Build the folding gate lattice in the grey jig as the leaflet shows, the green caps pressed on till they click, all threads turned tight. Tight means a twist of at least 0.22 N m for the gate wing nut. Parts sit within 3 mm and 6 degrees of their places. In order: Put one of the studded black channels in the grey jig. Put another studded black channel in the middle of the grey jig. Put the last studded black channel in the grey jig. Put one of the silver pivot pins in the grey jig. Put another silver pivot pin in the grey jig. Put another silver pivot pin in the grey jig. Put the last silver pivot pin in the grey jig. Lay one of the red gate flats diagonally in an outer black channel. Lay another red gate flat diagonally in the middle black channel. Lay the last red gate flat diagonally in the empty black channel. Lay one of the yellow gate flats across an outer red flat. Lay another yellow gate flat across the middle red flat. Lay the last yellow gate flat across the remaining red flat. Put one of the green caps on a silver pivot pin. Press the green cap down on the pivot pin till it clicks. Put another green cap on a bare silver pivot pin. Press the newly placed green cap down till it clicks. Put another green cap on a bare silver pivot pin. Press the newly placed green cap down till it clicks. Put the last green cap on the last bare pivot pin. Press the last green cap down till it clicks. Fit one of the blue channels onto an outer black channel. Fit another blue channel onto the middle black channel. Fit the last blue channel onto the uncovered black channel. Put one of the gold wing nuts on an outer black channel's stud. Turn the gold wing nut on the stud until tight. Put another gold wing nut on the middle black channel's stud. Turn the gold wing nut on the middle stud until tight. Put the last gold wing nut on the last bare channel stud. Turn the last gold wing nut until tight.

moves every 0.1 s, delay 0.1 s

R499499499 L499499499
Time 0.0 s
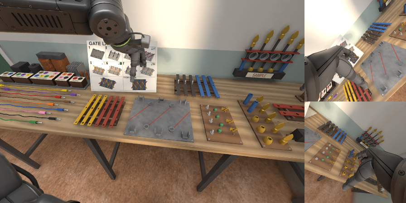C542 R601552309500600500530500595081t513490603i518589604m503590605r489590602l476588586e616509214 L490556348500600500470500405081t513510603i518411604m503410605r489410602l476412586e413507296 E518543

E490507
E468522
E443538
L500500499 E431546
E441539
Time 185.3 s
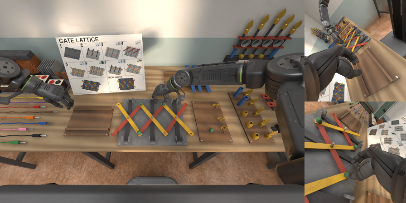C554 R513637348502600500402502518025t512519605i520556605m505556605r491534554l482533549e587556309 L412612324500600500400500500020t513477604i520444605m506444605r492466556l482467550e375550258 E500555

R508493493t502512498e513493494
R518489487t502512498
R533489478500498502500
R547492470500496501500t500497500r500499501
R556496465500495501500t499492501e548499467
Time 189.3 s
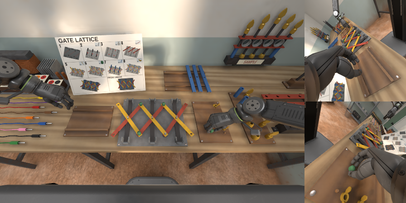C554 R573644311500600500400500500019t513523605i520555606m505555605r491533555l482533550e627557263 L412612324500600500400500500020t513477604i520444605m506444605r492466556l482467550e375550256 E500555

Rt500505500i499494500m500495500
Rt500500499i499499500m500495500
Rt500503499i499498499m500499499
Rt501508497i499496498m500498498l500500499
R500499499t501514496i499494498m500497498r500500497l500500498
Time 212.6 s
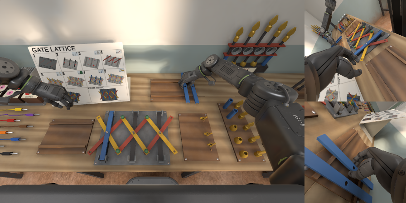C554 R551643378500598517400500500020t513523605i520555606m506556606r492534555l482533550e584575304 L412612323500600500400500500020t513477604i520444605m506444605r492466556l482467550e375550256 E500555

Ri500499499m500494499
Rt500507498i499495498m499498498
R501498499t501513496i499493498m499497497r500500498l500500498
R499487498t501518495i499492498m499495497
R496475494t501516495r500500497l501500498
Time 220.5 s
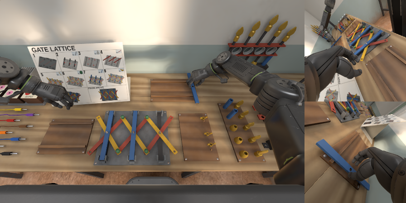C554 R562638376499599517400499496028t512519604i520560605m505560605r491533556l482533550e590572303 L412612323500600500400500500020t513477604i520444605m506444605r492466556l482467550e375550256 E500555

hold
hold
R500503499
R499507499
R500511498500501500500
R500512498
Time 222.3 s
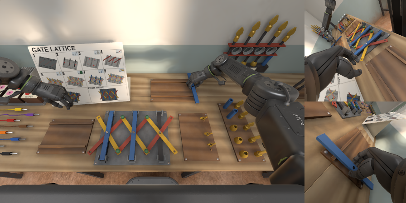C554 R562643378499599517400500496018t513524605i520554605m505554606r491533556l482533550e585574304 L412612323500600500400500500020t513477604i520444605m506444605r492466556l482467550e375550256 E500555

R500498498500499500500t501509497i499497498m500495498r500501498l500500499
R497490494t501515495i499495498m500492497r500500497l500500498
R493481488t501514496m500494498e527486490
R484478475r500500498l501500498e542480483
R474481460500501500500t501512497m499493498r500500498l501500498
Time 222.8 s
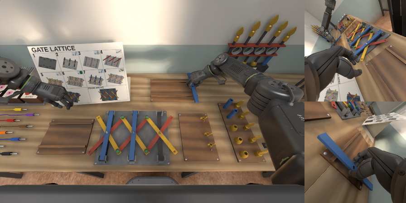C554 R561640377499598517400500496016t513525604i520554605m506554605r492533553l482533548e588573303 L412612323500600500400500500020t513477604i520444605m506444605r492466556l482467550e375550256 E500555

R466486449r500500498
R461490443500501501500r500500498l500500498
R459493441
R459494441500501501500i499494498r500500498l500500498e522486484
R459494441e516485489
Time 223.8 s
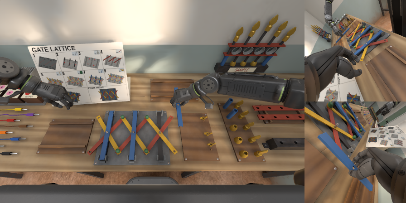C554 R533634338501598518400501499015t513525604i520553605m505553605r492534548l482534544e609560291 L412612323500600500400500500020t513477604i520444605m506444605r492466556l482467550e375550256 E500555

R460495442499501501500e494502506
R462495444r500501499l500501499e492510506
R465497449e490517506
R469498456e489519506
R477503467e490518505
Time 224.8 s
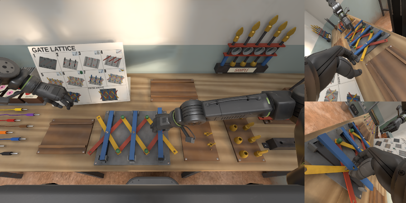C554 R511634307500599517400500500015t513525604i520553605m505553605r491536547l482535543e604567294 L412612324500600500400500500020t513477604i520444605m506444605r492466556l482467550e375550256 E500555

hold
hold
R501500499
R502502499501499500500
R502504499501498500500
R502506499
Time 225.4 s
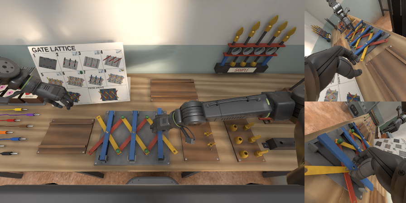C554 R511635307500598517400500500015t513525604i520553605m505553605r491536547l482535543e604568294 L412612324500600500400500500020t513477604i520444605m506444605r492466556l482467550e375550256 E500555

R501506499
R501506499
R501505499
R501505499
R501504499
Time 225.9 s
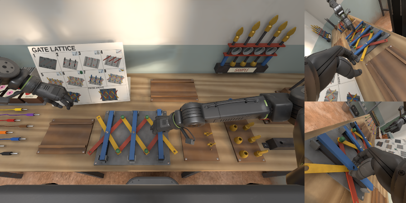C554 R511637307500598518400500498015t513525604i520553605m505553605r491536547l482535543e604569294 L412612324500600500400500500020t513477604i520444605m506444605r492466556l482467550e375550256 E500555

R501504499
R501504499
R501504499
R500503499
R500502499
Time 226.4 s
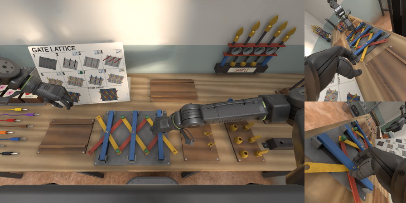C554 R511639307500598518400500498015t513525604i520553605m505553605r491536547l482535543e604570294 L412612324500600500400500500020t513477604i520444605m506444605r492466556l482467550e375550256 E500555

hold
hold
R501499499
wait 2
R501501499t500506499i500497500m500497499
R501503499t500499500i500499500m500499500
Ri500501500m500501500
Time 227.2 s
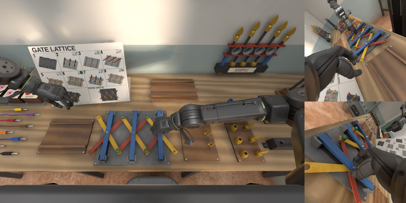C554 R511640307500598518400500498016t513524604i520554605m505553605r491536547l482535543e604570294 L412612324500600500400500500020t513477604i520444605m506444605r492466556l482467550e375550256 E500555

R501500499t500499500i500502500m500502500
R501492499t500499500i500503500m500503500
R502483499t500498500i500503500m500504500
R506476501
R510473502m500502500r500500501l500499502
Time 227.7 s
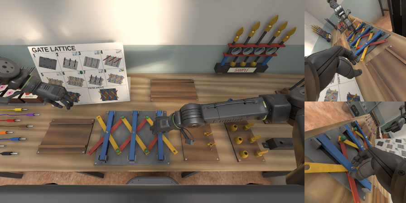C554 R511638307500598518400500498022t513522604i520557605m505557605r491536547l482535543e604570294 L412612324500600500400500500020t513477604i520444605m506444605r492466556l482467550e375550256 E500555

R513476503t500499500i500501500r501497503
R513481503m500501500r500498505l501498505
R510488503t500499500i500501500r500499503l500499502
Rr500500502
Rr500500502l501499502
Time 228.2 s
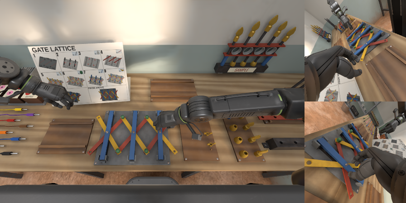C554 R515630309500598518400500498025t513521604i520558605m505558605r491534551l482533547e608563292 L412612324500600500400500500020t513477604i520444605m506444605r492466556l482467550e375550256 E500555

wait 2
Rr500500502l500500502
hold
R501500499
hold
R501501499r500500501
hold
R501500499
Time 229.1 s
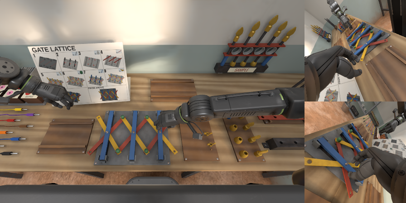C554 R516630309500598518400500498025t513520604i520558605m505558605r492533555l482533550e608562292 L412612324500600500400500500020t513477604i520444605m506444605r492466556l482467550e375550256 E500555

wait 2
Rt500499500i500502500
Rt500493502i499509502m500494497
Rt500482501i496520501m499484482
Rt500474499i494526499m500479467
Rt501476497i495522497m501485464
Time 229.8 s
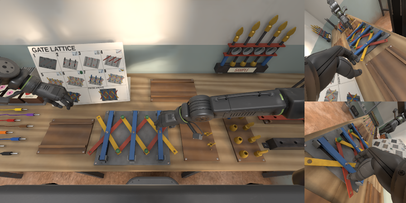C554 R516630309500598518400500498037t512510606i518572607m504547595r492533556l482533550e608562292 L412612324500600500400500500020t513477604i520444605m506444605r492466556l482467550e375550256 E500555

Rt500484497i496512497m501495478
Rm500498491
Rm500500495
Rt500499500
hold
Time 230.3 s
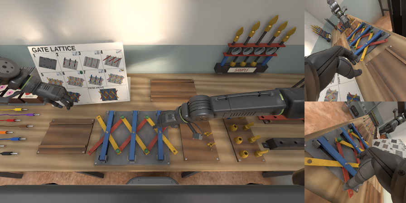C554 R516630309500598518400500498060t512490603i513588604m505536565r492533556l482533550e608562292 L412612324500600500400500500020t513477604i520444605m506444605r492466556l482467550e375550256 E500555

hold
hold
R512501503t500509501i500496501
R523502507500502500500t500515501i500490501
R533502511499508501500t500516501i500488501e519489481
R537503513497515501500t500513500i500490500e523492476
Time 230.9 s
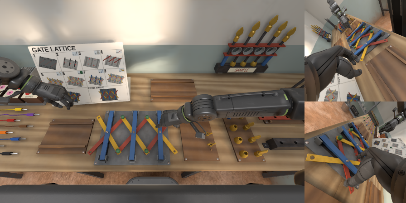C554 R520630310500598518400500499047t513500604i513581606m505537562r492533556l482533550e610562290 L412612324500600500400500500020t513477604i520444605m506444605r492466556l482467550e375550256 E500555

R539503514496520502500t500513500i500490499
R540503514495522502500t500513500i500489500
R540503514495523502500t500513500i500489500
R540503514495523502500i500488500
R540503514495524502500t500504499i500493499r500500499
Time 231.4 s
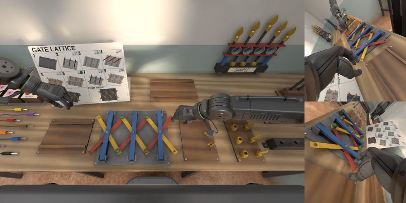C554 R534632316501599512403498526020t513518605i513564605m505537562r492533556l482533550e619559279 L412612324500600500400500500020t513477604i520444605m506444605r492466556l482467550e375550256 E500555

R540504515495524502500t502523492i503475492m500500498r500500498l500501498
R540504515495524501500t500501500i500497500m500500501r500501500l501500500
R540503515496523501500t502515496i502485496m500500499r500501499l500500499
R540503514496523502500t499489503i498510503m500500501r500500501l500500501
R541503514496523502500i498507502
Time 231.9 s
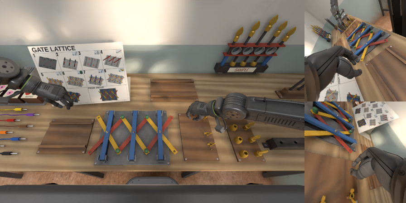C554 R550633322501600505416498555000t514532602i515547603m505537562r492534555l482533549e624559269 L412612324500600500400500500020t513477604i520444605m506444605r492466556l482467550e375550256 E500555

R540504514496519502500t499489503
R539506514497514501500
R532509511
R524512508
R515510504
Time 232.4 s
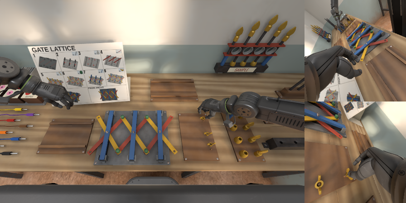C554 R564636327500600500430500571013t513521605i512556605m505537562r492534555l482533550e627558263 L412612324500600500400500500020t513477604i520444605m506444605r492466556l482467550e375550257 E500555

hold
hold
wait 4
R499499499
hold
R499499499
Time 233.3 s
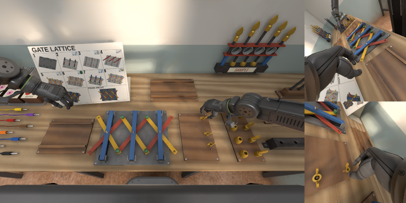C554 R567638328500600500430500572013t513521605i512556605m505537562r492534555l482533550e627559262 L412612324500600500400500500020t513477604i520444605m506444605r492466556l482467550e375550257 E500555

hold
hold
R499505499
R499511499
R499518499e496503510
R499520499
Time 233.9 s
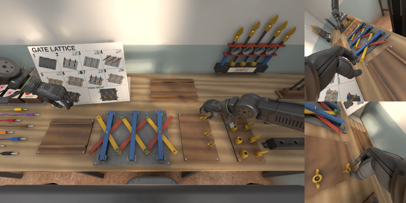C554 R567638328500600500430500571013t513521605i512556605m505537562r492534555l482533550e627559263 L412612324500600500400500500020t513477604i520444605m506444605r492466556l482467550e375550257 E500555

R500516499
hold
hold
R500501499
hold
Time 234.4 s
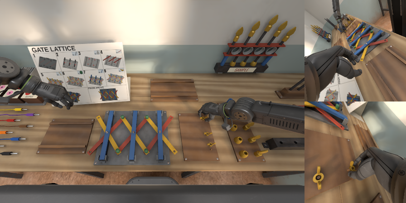C554 R566644328500600500430500571013t513521605i512556605m505537562r492534555l482533550e626560266 L412612324500600500400500500020t513477604i520444605m506444605r492466556l482467550e375550256 E500555

hold
Rt500506500i501495500
hold
Rt500506500i501494500
Rt500501500i500494500
Ri500495500
Rt500505499i500497499
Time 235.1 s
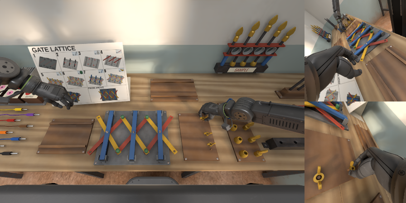C554 R566644328500600500430500571007t512525605i513551606m505537562r492534555l482533550e626560266 L412612324500600500400500500020t513477604i520444605m506444605r492466556l482467550e375550257 E500555

Rt501512497i501493497m500500499r500500499l501500499
Rt502517495i502489495m500500497r500500497l501500498
R498494498t502517494i502488495
R493484496t502516495m500500497l500500498
R481476492500502500500t502513496i502489496m500500497r500500498l500500498
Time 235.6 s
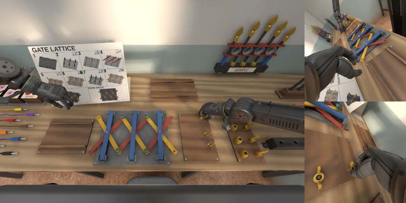C554 R566644328500600500430500571004t512527605i513550605m505537560r492534553l482533548e626560266 L412612324500600500400500500020t513477604i520444605m506444605r492466556l482467550e375550257 E500555

R463475485500505499500t501508498i501492498r500500498
R448478479500508499500t501506498i501493498m500500497r500500498l500500498
R438483476500510500500t501508498i501492498r500500498
R434485476501511501500t501509498i502490497m500500498l500501498
R432487475501511501500t501511497i502489496m500500498r500501498
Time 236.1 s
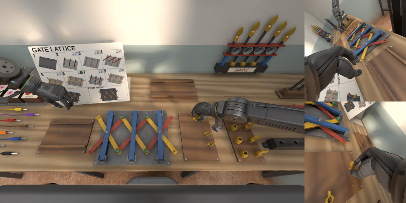C554 R555637323501600499434501575005t512527604i513551606m505537557r492533551l482533546e625562268 L412612324500600500400500500020t513477604i520444605m506444605r492466556l482467550e375550257 E500555

R432488475501511501500t501513496i502488495m500500498e467528543
R432489474500511501500t502514496i502487495m500500498l500501499e458530548
R435490475500509501500t502515495i502487495r500501499l500501499
R441491477500506501500m500501499
R452496481r500501499
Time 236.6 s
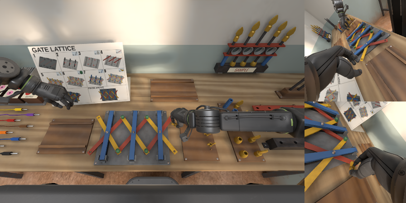C554 R526632313501600500446501584004t512527605i513550605m506537554r492534549l482535544e612573284 L412612324500600500400500500020t513477604i520444605m506444605r492466556l482467550e375550257 E500555

R464502485l500500499
R477506490
R488505494t502512496i502489496r499501499
Rt502508498i501493498
R499501498t502507498i501494498m500499501r500501500l501500501
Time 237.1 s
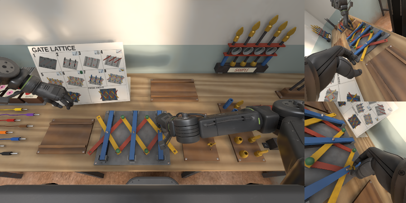C554 R512632308500600500449500586004t512527604i513550605m506538553r492535547l482535543e600581292 L412612324500600500400500500020t513477604i520444605m506444605r492466556l482467550e375550256 E500555

Rr500500501
Rt501507498m500499502r500499502l501499502
hold
hold
hold
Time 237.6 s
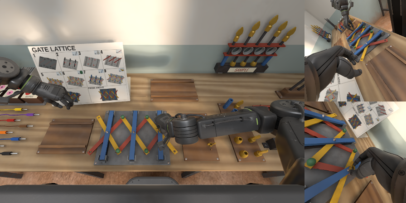C554 R511633307500600500449500586005t513527605i514551605m506537554r491535549l482534544e599582292 L412612324500600500400500500020t513477604i520444605m506444605r492466556l482467550e375550256 E500555

R502499499
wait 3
R501503499
R501506499
R501508499
R501508499
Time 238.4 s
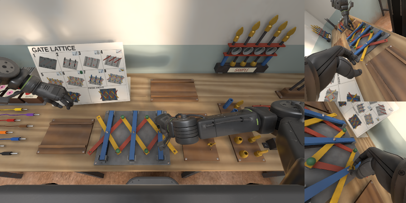C554 R511633307500600500449500586005t513527604i514551605m506537555r491535549l482534544e599582292 L412612324500600500400500500020t513477604i520444605m506444605r492466556l482467550e375550256 E500555

R501507499
R501506499
hold
R501502499
Ri501492498
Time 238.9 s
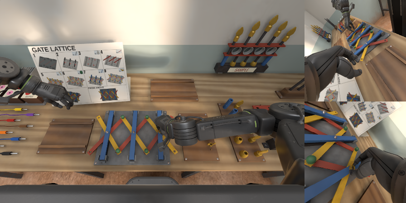C554 R511636307500600500448500586005t513527604i514551605m506537555r491535549l482534544e599583291 L412612324500600500400500500020t513477604i520444605m506444605r492466556l482467550e375550256 E500555

Rt500506499
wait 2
R501498499t500505499i500494499
R501496499t500502499i500498499
R501492499t500499500i500501500e499494504
R501488500t500499500i500501500e499490506
R498485506501496500500t500498500i500502500e499487508
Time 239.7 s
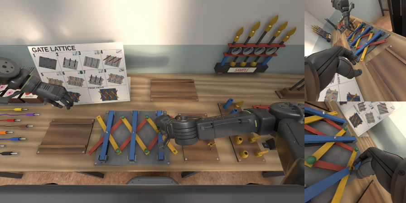C554 R511635307500600499449500586006t513526605i513552606m506537555r491535549l482534544e599583291 L412612324500600500400500500020t513477604i520444605m506444605r492466556l482467550e375550256 E500555

R495486512501492500500t500496500i500504500m500500501r500500501l500500501
R494490514500489500500t500491500i500509500m500499504r500500502
R495494512500488500500t500487500i500514500r500500503
R496497510500487500500t500483500i499517500m500500504r500500503l500500501
R497498508500487500500t500482500i499518500m500500504l500500501
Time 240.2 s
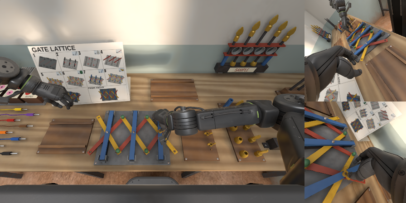C554 R510631311501600500441500580017t513518605i513560606m506536558r492535551l482534545e599578294 L412612324500600500400500500020t513477604i520444605m506444605r492466556l482467550e375550256 E500555

R497499507500487501500t500483500i500517500r500500502l500500501
R497500507500487501500l500500501
R496501507500487501500i500505499r500500502l500500501
R496503507501487500500l500500501
R496506505501487500500l500500501
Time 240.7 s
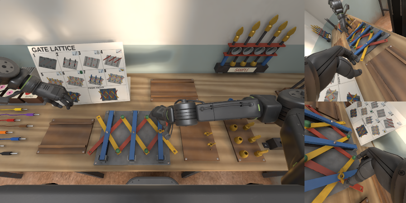C554 R508631315500600500426500567050t513496605i513582606m506536562r492535554l482534547e600574295 L412612324500600500400500500020t513477604i520444605m506444605r492466556l482467550e375550256 E500555

R495510503501487500500r500499501l500500501
R495513500500487500500l500500501
R495513497500487500500
R498509494500489501500l501499502
R501505489500492501500e501496500
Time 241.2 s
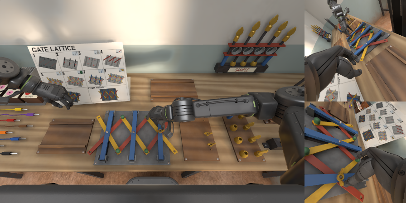C554 R506635316501600501415500553051t513496605i512583605m506536562r492534555l481534548e598573297 L412612324500600500400500500020t513477604i520444605m506444605r492466556l482467550e375550256 E500555

R503502486500494500500l501500501
R501500484500496500500l500500501
R498500483500496500500t501499499
R495500484500496500500
R492500486500496500500t504497499
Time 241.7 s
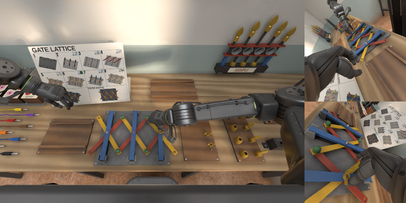C554 R505637311500600501411500546049t509498605i512583605m506536562r492534556l482533550e599573297 L412612323500600500400500500020t513477604i520444605m506444605r492466556l482467550e375550256 E500555

R489500488500496500500
R487499491500496500500t506498500
R486499495500497500500t507499500
R485499499500497501500t507501501
R486499503500497501500
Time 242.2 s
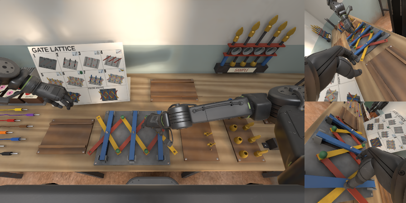C554 R501637308501600500409500541054t512492603i512583605m506536562r492534556l482533550e595574299 L412612323500600500400500500020t513477604i520444605m506444605r492466556l482467550e375550256 E500555

R488499507500496501500t504504501
R491499509500496500500t502506502
R495500511500496500500t500507502
R499500512500496500500t498507502
R503500512500496500500t496507501
